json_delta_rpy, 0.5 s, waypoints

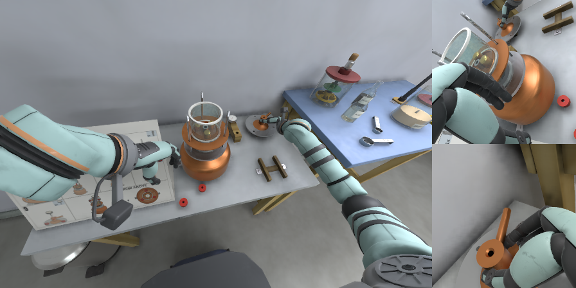R 663 -399 60, 69 56 -45, 47 -83 -31, 15, tips 12 21 104, 12 59 105, 5 37 53. L 382 33 224, 0 0 -100, -67 74 0, 39, tips 13 -13 105, 17 -65 106, 3 -65 106. Base. Head -14 37. Camera 213 -22 525, 59 -19 -79, -23 -97 6

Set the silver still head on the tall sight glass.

{"right": {"position": {"x": -0.5, "y": -0.1, "z": 0.9}, "grip": 0.00, "thumb": {"thumb_x": 2.0, "thumb_y": 11.4, "thumb_z": -2.8}, "index": {"index_x": 2.1, "index_y": -12.7, "index_z": -3.0}, "middle": {"middle_x": 0.0, "middle_y": 0.2, "middle_z": -0.2}}, "left": {"position": {"x": -0.4, "y": 0.0, "z": 0.2}, "grip": 1.00, "thumb": {"thumb_x": -0.2, "thumb_y": 22.5, "thumb_z": -1.0}, "index": {"index_x": 2.9, "index_y": -24.5, "index_z": -0.8}, "middle": {"middle_x": 2.1, "middle_y": -24.5, "middle_z": 0.4}}, "head": {"pan": 0.0, "tilt": 0.1}}
